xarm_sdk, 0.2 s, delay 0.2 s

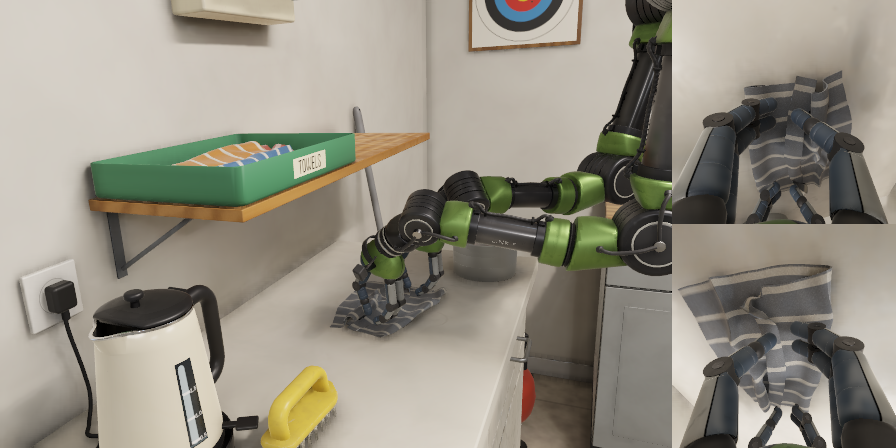R 522 86 39, 19 -3 -98, -97 11 -20, 15, tips 0 -17 145, 12 15 147, -12 15 147. L 550 243 37, 19 -5 -98, 94 -27 20, 15, tips 0 16 146, 12 -15 146, -12 -16 146. Base. Camera 162 1137 482, 44 -86 -26, -89 -45 -5
right.set_servo_cartesian([522.3, 86.1, 39.2, -168.7, -0.4, -96.5])
right.set_gripper_position(101)
right.move_thumb(0.0, -16.8, 145.3)
right.move_index(11.5, 15.1, 146.5)
right.move_middle(-11.5, 15.4, 146.5)
left.set_servo_cartesian([550.4, 242.6, 37.2, 168.6, 0.0, 73.9])
left.set_gripper_position(100)
left.move_thumb(0.0, 16.5, 145.5)
left.move_index(11.5, -15.3, 146.3)
left.move_middle(-11.5, -15.6, 146.5)
base.move(0.0, 0.0, 0.0)

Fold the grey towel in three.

right.set_servo_cartesian([523.7, 85.9, 20.8, -168.9, -0.3, -96.5])
right.set_gripper_position(104)
right.move_thumb(0.0, -17.0, 145.7)
right.move_index(11.5, 15.5, 146.7)
right.move_middle(-11.5, 15.8, 146.7)
left.set_servo_cartesian([550.7, 242.4, 20.0, 168.8, 0.0, 73.9])
left.set_gripper_position(105)
left.move_thumb(0.0, 16.7, 145.3)
left.move_index(11.5, -15.8, 146.1)
left.move_middle(-11.5, -16.2, 146.3)
base.move(0.0, -0.1, 0.0)
